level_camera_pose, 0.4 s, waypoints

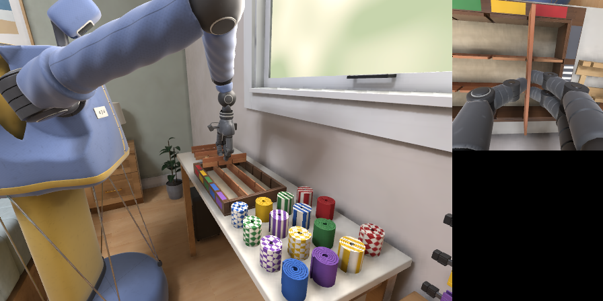R -14 334 939, -6 100 5, -38 -7 92, 0, tips 0 -10 176, 15 11 177, -15 11 178. Base. Camera 434, -1 31 95, 100 3 0
R496584485494600505462493592000t500500500i500500500m500500500 B500500500

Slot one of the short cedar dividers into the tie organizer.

R497586485495600505462493592000t500523488i500482492m500482492
